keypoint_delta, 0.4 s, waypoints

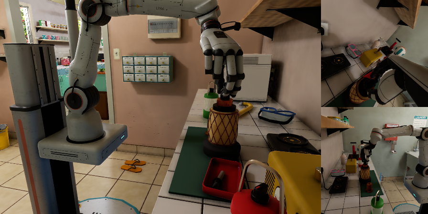R 203 117 630, 1 100 -2, 14 -2 -99, 37, tips 21 37 177, 34 96 178, 8 95 178, -14 58 87, -31 56 79. Base. Camera 342, 0 27 96, 100 1 0

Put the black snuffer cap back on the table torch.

R499465500497501523503500478t500489500i500511500m501513500r500500505l501500503 B500500500
